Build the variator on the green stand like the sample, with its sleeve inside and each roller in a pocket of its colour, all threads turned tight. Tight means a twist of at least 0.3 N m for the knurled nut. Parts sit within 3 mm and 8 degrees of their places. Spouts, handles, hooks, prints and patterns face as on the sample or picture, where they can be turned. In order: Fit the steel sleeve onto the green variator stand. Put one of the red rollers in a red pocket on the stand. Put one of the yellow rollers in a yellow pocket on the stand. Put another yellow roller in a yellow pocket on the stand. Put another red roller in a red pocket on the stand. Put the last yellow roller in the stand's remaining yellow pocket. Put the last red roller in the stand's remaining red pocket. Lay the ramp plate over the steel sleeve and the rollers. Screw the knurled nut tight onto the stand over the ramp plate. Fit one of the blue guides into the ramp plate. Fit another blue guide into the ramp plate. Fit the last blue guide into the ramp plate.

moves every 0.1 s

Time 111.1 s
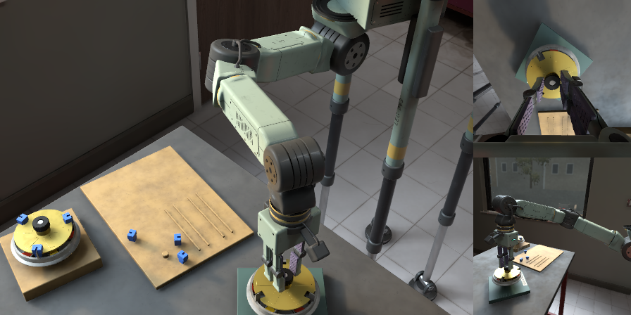C543 R520712408500600500411500454029e497669494

R500500500500557500500
R499500500500555500500e501498500
R499500500500555500500
R500500500500556500500
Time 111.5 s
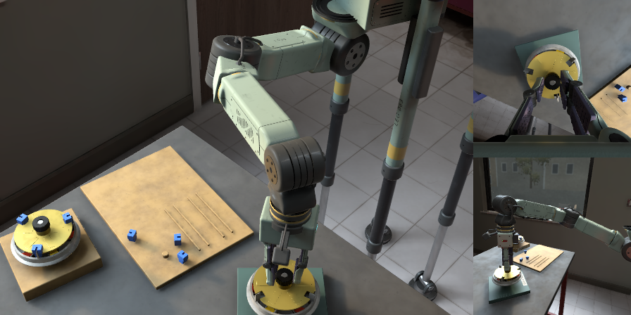C543 R520712408500600500405500533029e498667495

R499500500500556500500
R500500500500555500500
R500501500500555500500
R499500500500555500500
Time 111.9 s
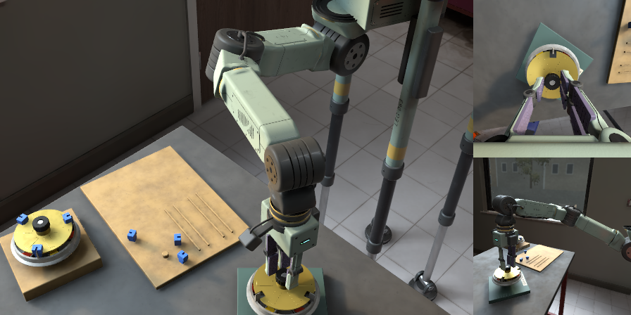C543 R520712408500600500457500590029e499664495

R500500500500556500500
R499500500500554500500
R500500500500544500500
R500500500500532500500
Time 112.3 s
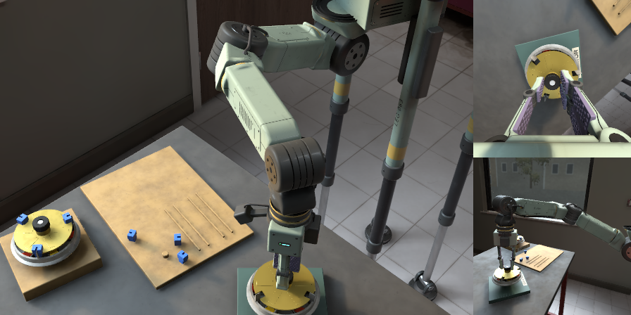C543 R520712408500600500529500596029e500661496

R500501500500521500500
R500501500500513500490
R500502500500512500500
R500503500500514500500
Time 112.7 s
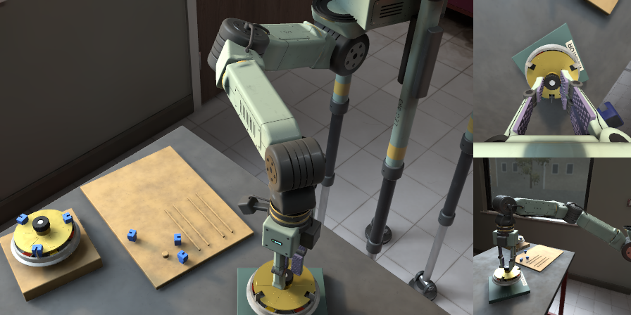C543 R520712408500600500551500586029e500660496

R500503500500516499500
R500503500500516499500
R500502500500514500500
R500502500501511500500
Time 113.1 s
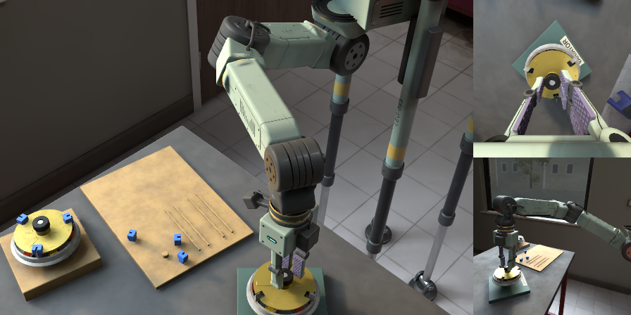C543 R520712408500600499567500574028e500660496

R500502500501507500500
R500502500500504500500
hold
hold
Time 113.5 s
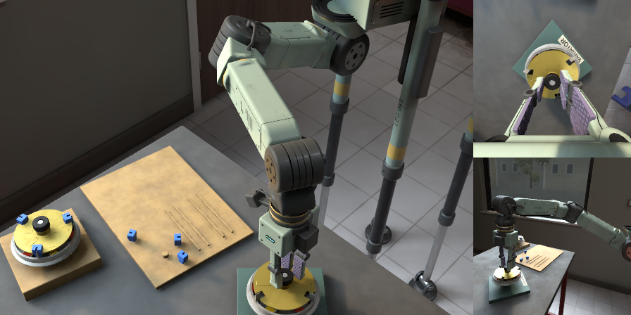C543 R520712408500600500571500571028e501659496

R500502500500506500500
R500502500500511500500
R500502500500512500500
R500502500500511500500
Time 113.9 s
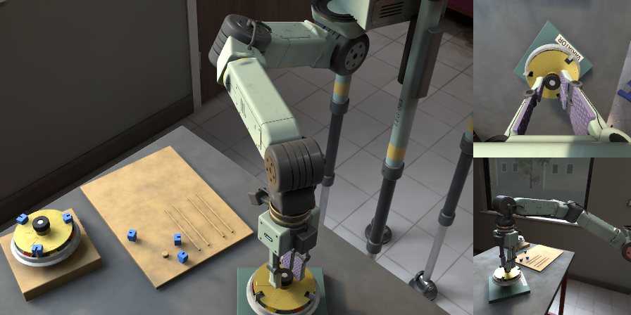C543 R520712408500600500578500563028e501659496

R500502500500510500500
R500502500500509500500
hold
hold
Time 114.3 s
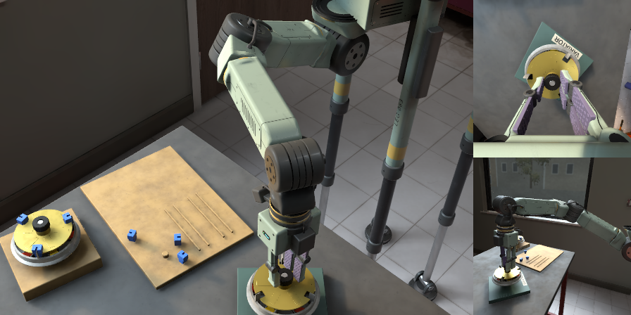C543 R520712408500600500584500554028e501658497

R500501500500501500510
R500500500500501500509
R500499500
hold
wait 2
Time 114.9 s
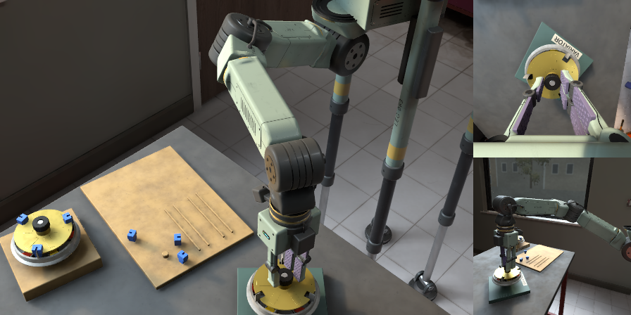C543 R520712408500600500584500554032e501658497

hold
hold
hold
R500504500500493500500
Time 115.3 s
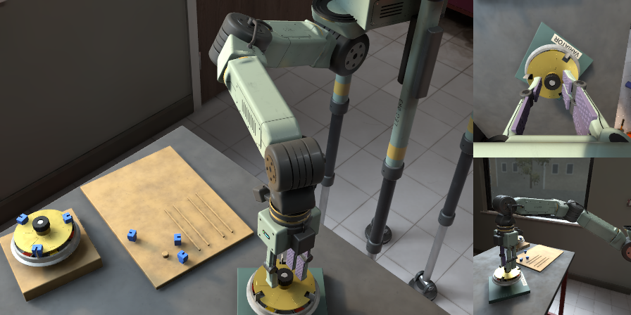C543 R520712408500600500584500554037e501658497

R500506500500482500500
R500505500500466500500
R500501500500455500500
R500501500500456500500
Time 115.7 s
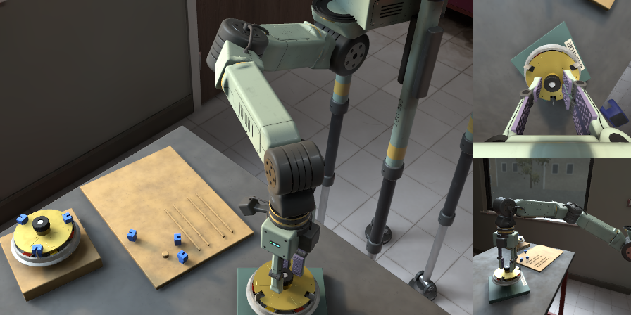C543 R520713408500600500546500589037e500661496

R500500500500464500463
R499500500500479500500
R500500500500493500500
R500500500500506500500
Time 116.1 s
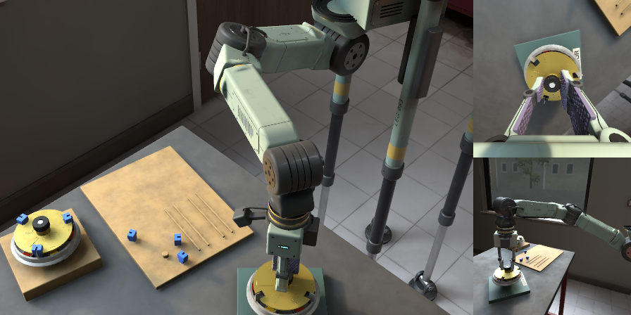C543 R520713408500600500522500598029e499662496

R500500500500516500500
R500500500500523500500
R500501500500527500500
R500501501500528500500
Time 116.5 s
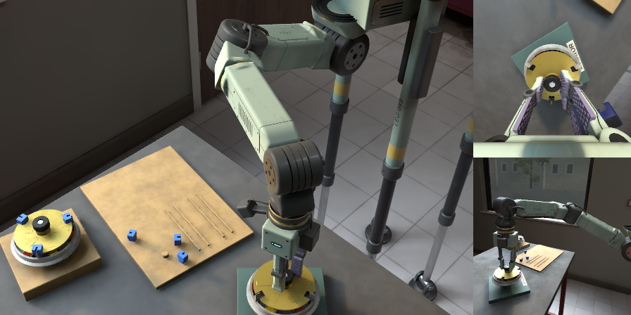C543 R520713408500600500552500585029e499661496

R500501500500529500500
R499501500501527500500
R499501500501524500500
R499501501500519500500
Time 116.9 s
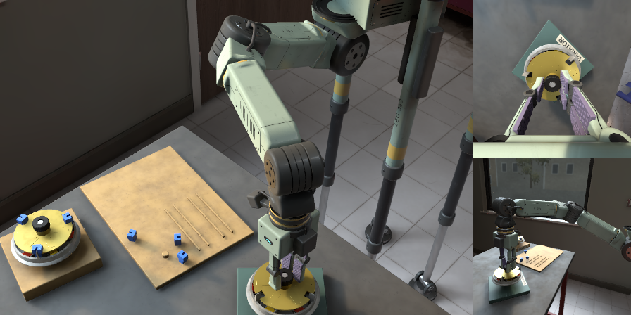C543 R520713408500600500578500563028e501659496

R500501501500514500500
R500501500500509500500
R500501500500505500500
R500501500500503500500
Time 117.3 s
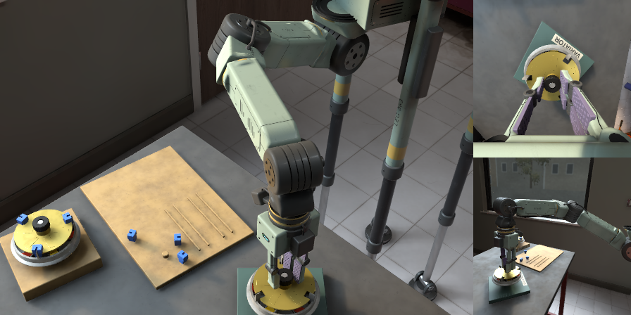C543 R520713409500600500584500555028e500659497

hold
hold
R500500499500501500510
R500500499500501500509
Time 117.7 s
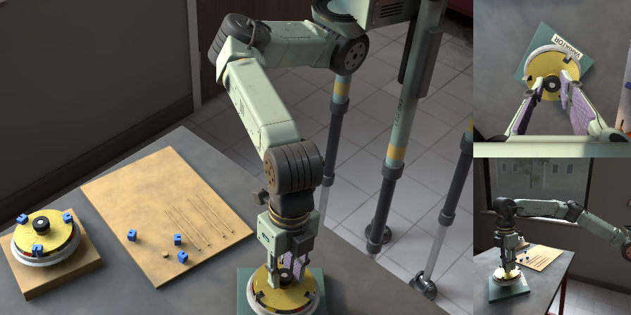C543 R520713408500600500584500554030e501659497

hold
hold
hold
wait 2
R500492501
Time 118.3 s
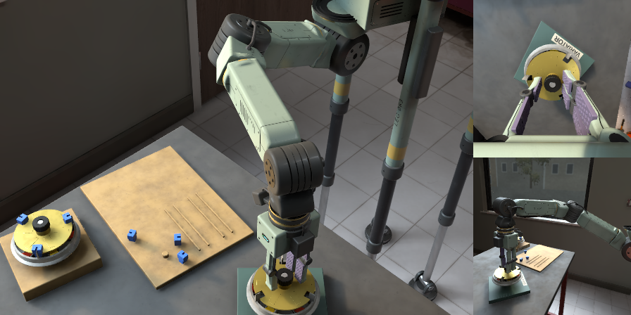C543 R520713408500600500584500554037e501659497

R498484502
R486481507
R472484514500499500482
R460494521500498500500
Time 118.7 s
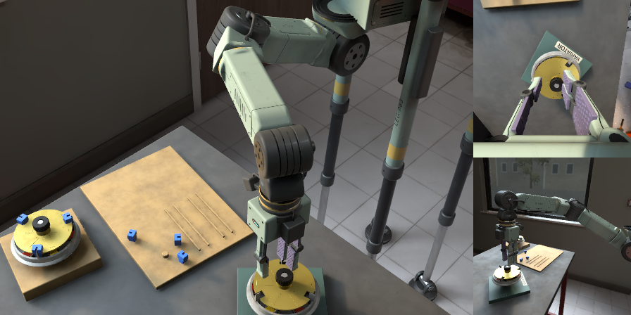C543 R514707411500600500584500554036e499656500

R454503525500497500500
R453510526501495500500e471514526
R453511526501493500500e471519526
R452513526500492500500
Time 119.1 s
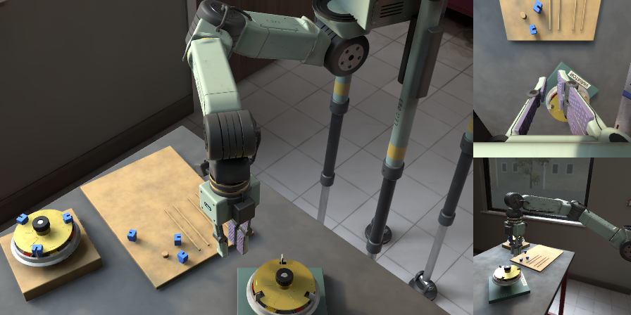C543 R494709422500600500580500560019e488660511

R453515525500491500500
R460520522500490500500
R467525518501491500500
R479523511501492500500
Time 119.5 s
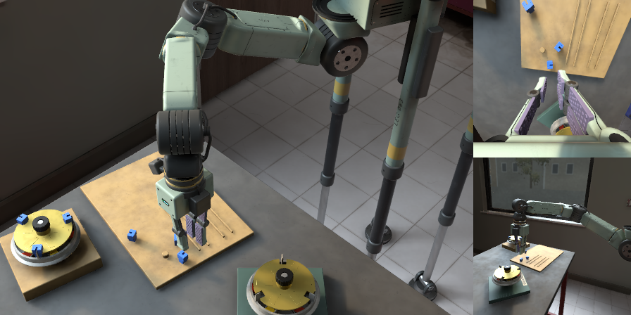C543 R477717431500600500571500570019e480665521

R489518506500493501500
R496511502500495501500
R499507501500497500500
R500504500500498500500
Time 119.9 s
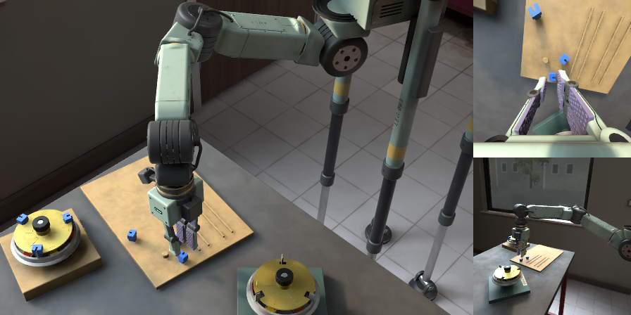C543 R474723433500600500566500575019e478667523

R500502500
R500501500
hold
hold
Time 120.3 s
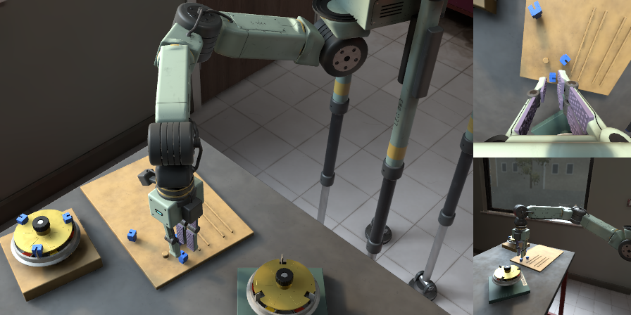C543 R474724433500600500565500576019e478668523

hold
R500504500500501500500
R501508500500503500500
R501511500500503500500
R500511500500502500500
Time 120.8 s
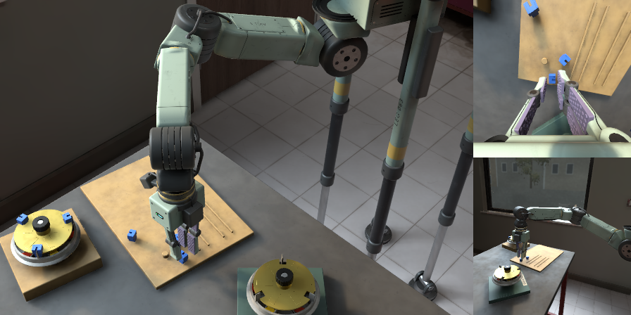C543 R474727433500600500567500574019e478669523

R499509501
R500505501
R500502500
hold
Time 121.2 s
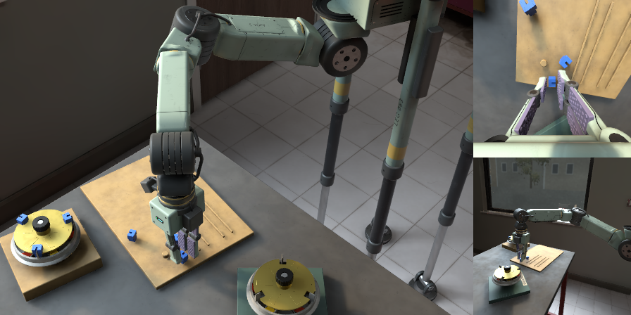C543 R474729433500600500568500574019e477670523

R500500500500500500481
R501500500
hold
hold
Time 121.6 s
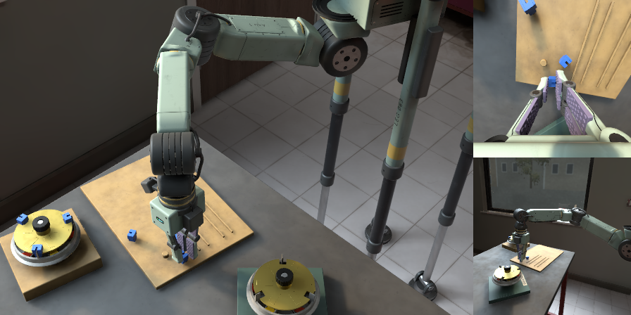C543 R474729433500600500568500574012e477670523

hold
hold
hold
hold
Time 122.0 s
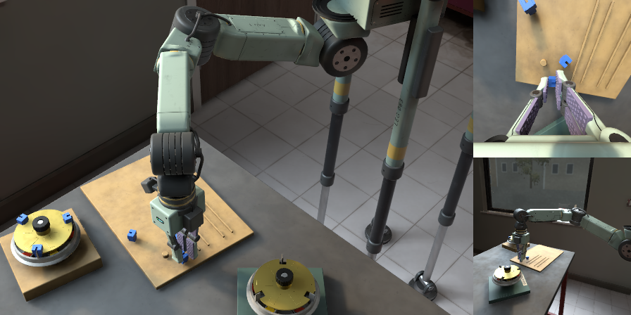C543 R474729433500600500568500574012e477670523

hold
hold
R501492500
R504483499500499500500
R517473495500495500500
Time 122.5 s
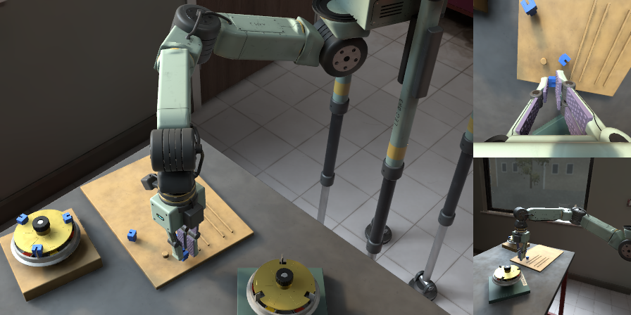C543 R475726433500600500567500574012e478668523

R531469491500491500500
R543472488500486500500
R549477486500483500500
R552481485500481500500
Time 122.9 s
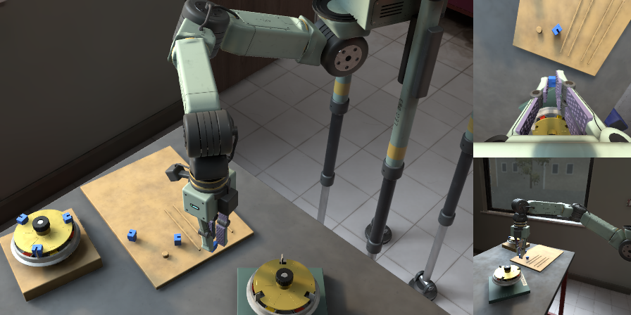C543 R491714428500600500552500585012e482663518

R553484485500480500500
R552486485500479500500
R547489486500480500500
R536493489500481500500
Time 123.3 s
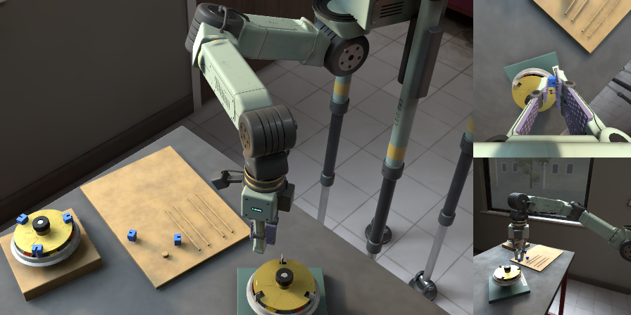C543 R513708422499600500525500597012e489660509

R524498493500482499500
R513502496500484499500
R506504498500488500500
R502503500500493500500
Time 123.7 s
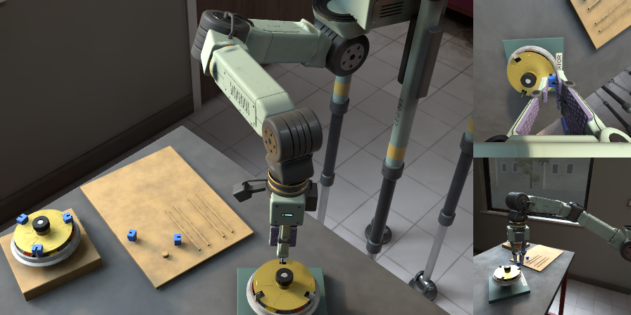C543 R520708420500600500503500600012e492661505

R501502500
hold
R500501500500500500500
hold
hold
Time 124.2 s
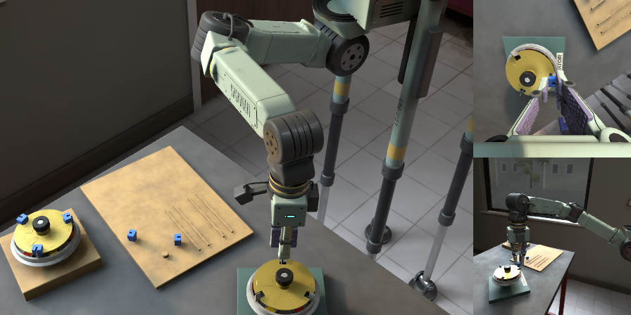C543 R520709420500600500500500600012e491661505

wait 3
R499502500
R499504500
R499505500499500500500
R500504500
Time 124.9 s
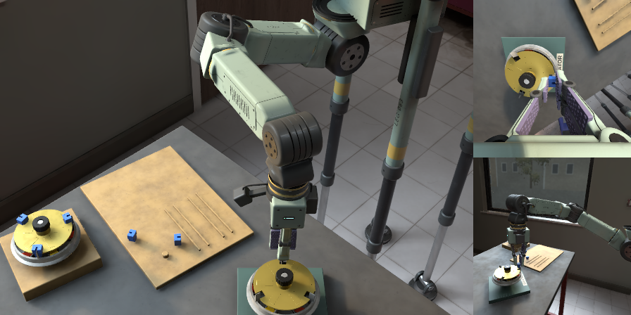C543 R520710420500600499500501600012e491662505

R501504501
R501504502
R500505501
R500506500
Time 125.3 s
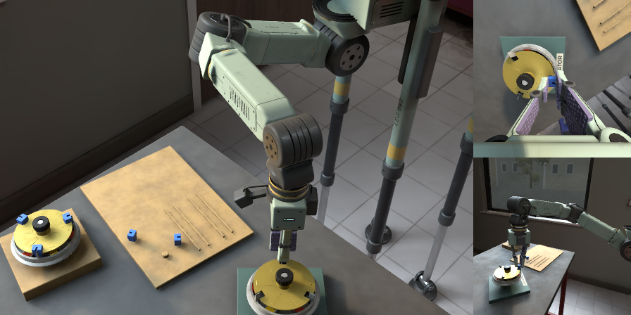C543 R520712421500600499500501600012e490662506

R499509500
R499509499
R499509499
R499508499
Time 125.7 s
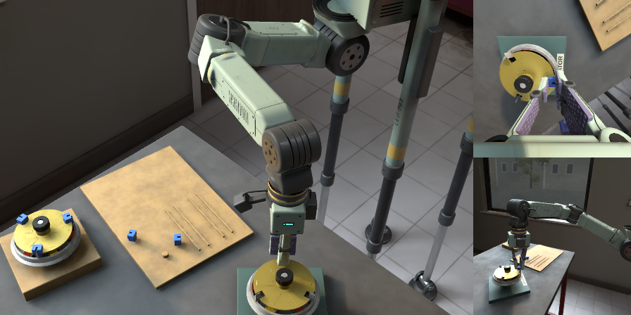C543 R520715420500600499500501600012e490664506

hold
hold
R499501500
R499499500
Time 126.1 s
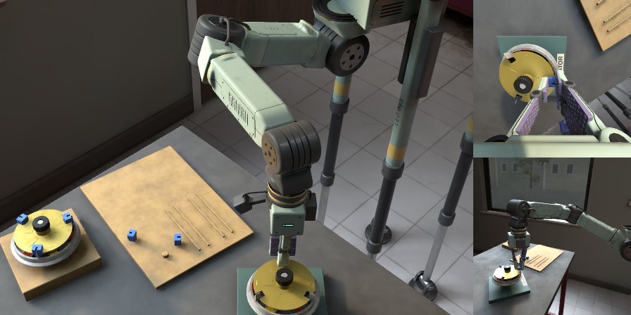C543 R520715420500600499500501600012e490664506

hold
R499498500
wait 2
R499502500
R499504500
R499503500
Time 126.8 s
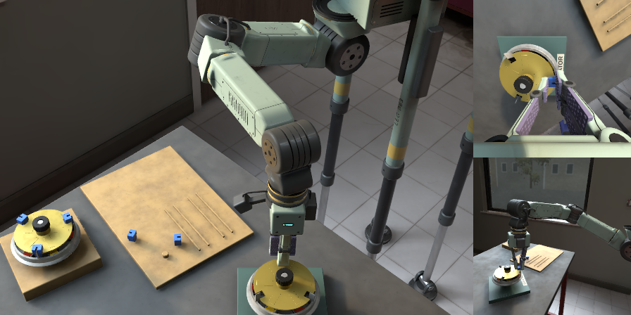C543 R520715420500600499500501600012e489664506

R499501500501501500510
R499500500501500500507
R500500500500500500500
hold
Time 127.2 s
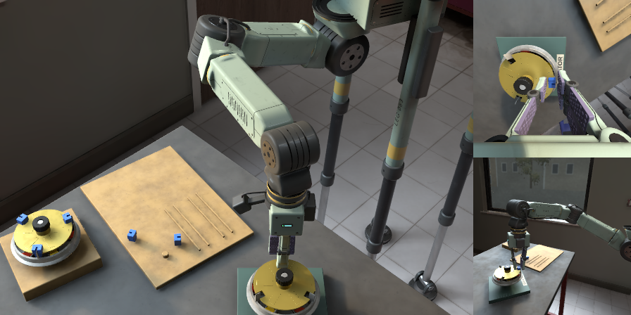C543 R519715420500600499501501600019e490664506

hold
hold
R499492500
R496485502500499500503
R481486507500495500500
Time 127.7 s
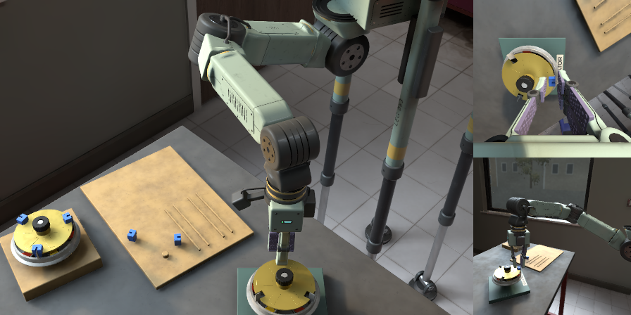C543 R519712421500600499500501600020e490662506

R464492513500491500500
R453500517500486500500
R452505518500482500500e481512522
R452508517500480501500
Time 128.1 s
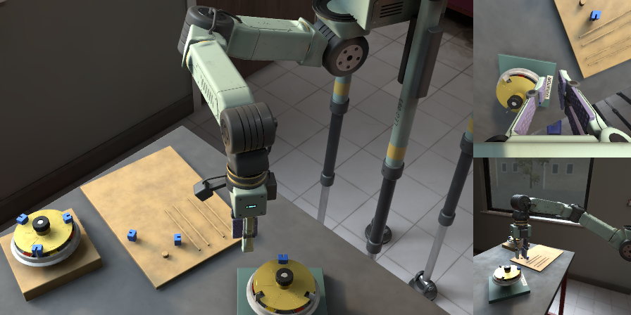C543 R501711427500600499481501598022e483665515

R452509517501481501500
R453509517501481501500
R453508517500480500500
R451508518500480500500
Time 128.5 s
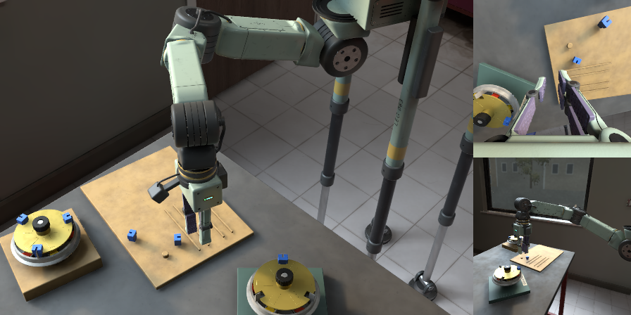C543 R481714434500600499454501589022e477669523

R453509517500480500500
R453509517500480501500
R454509517500480501500
R457509516500480501500
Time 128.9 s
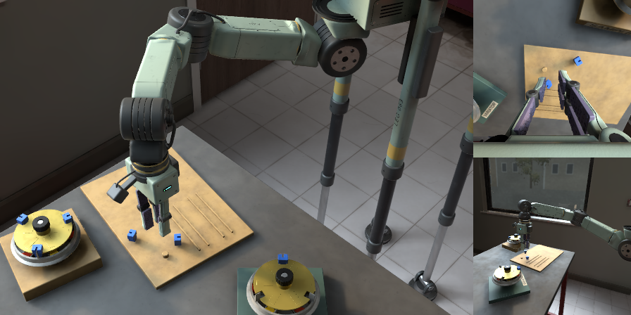C543 R461718441500600499430501572022e474673530

R464511513501480501500
R474510509501480501500
R485508505500480500500
R492506503500481500500
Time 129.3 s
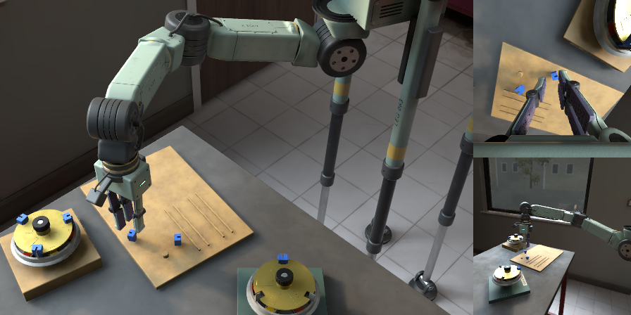C543 R449722446501600500412500548022e472676532

R497505501500484501500
R499503500500489501500
R500502500500495500500
hold
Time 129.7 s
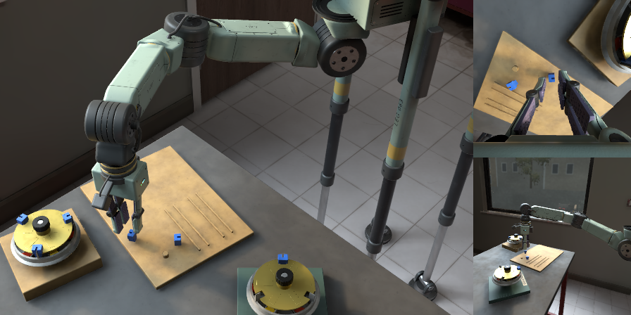C543 R448724446500600500406500533022e472678532

hold
hold
R500503500500497500500
R501506500500495500500
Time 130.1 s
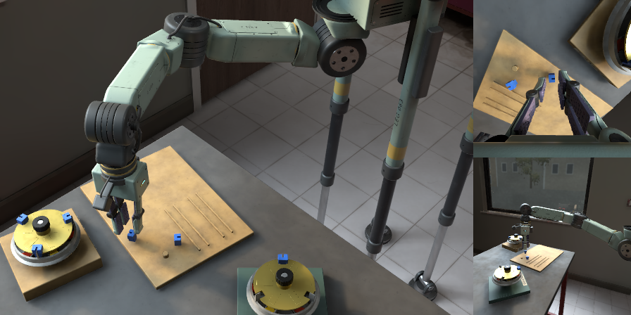C543 R448725446500600500405500530022e472678532

R501511501500495500500
R501512500500496500500
R500510500500497500500
R500506500
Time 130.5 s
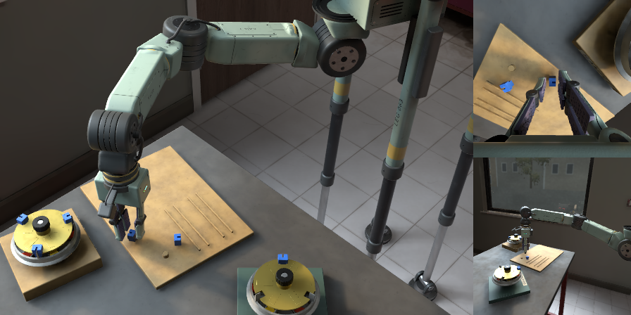C543 R449729446500600500403500525022e471680532

hold
hold
R500500500500500500478
hold
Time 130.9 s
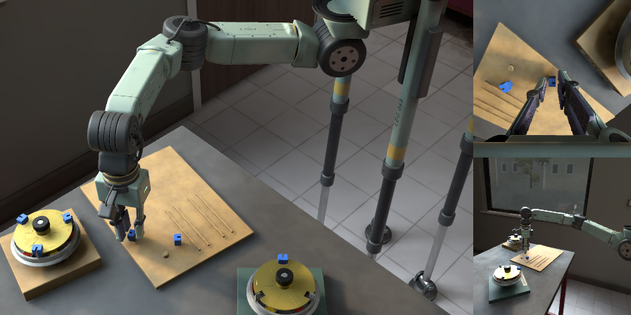C543 R449729446500600500403500525018e471680533

hold
hold
hold
hold
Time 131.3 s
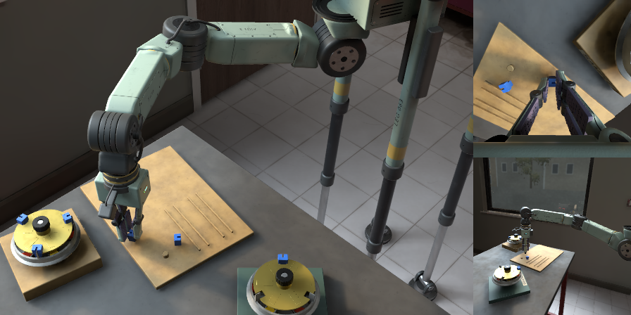C543 R449729446500600500403500525012e471680533

hold
hold
R502493498
R507486495
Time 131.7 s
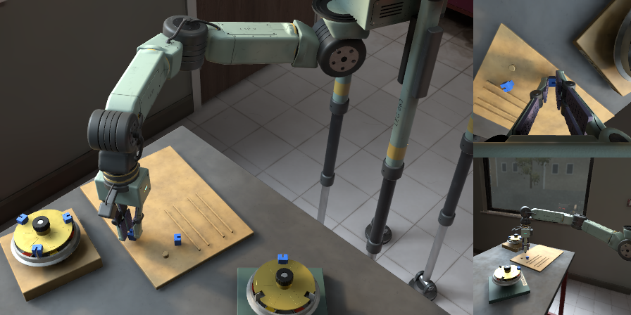C543 R449727445500600500403500525012e471680532

R520480486500498500500
R533479476500495500500
R541482470500492500500
R545485468500490500500
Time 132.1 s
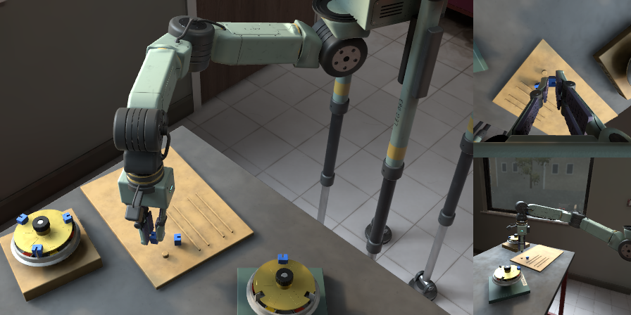C543 R463719435500600500401500517012e475675525

R545486468500488500500
R546486467500485500500
R545487468500483500500
R545487468500481500500
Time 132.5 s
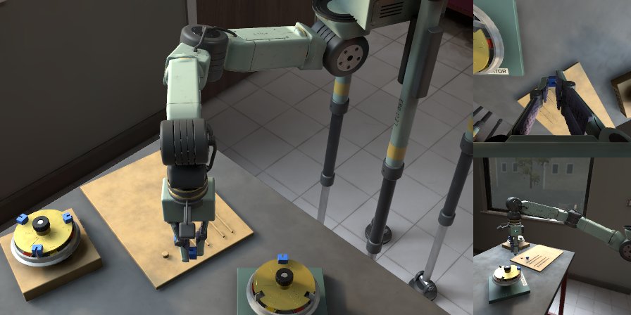C543 R483714422500600500400500494012e482672512

R546486467500480500500
R545486467500480500500
R544488468499481499500
R540491471499483499500
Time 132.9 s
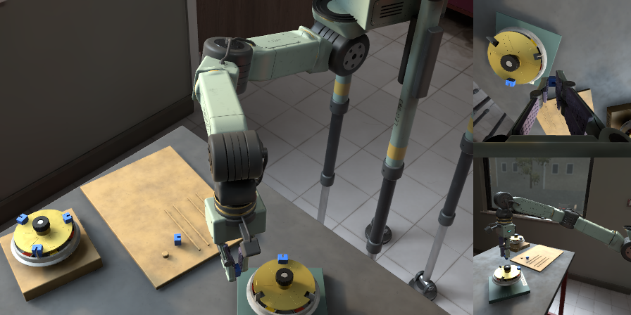C543 R501708408501600500406501466012e494670497

R530496479500486500500
R520500486500489501500
R511502492499492500500
R506503496499494500500
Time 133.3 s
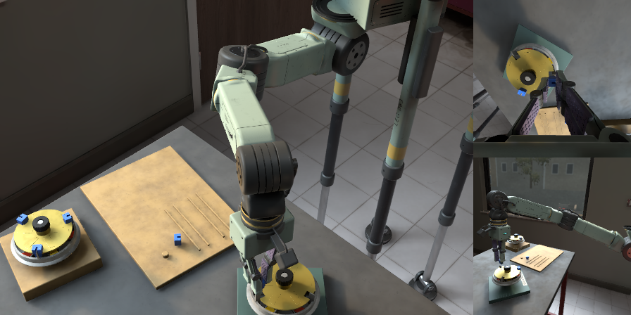C543 R509708403500600500412500453012e501670490

R502503499500497500500
R500503500
hold
hold
R500500500500499500500
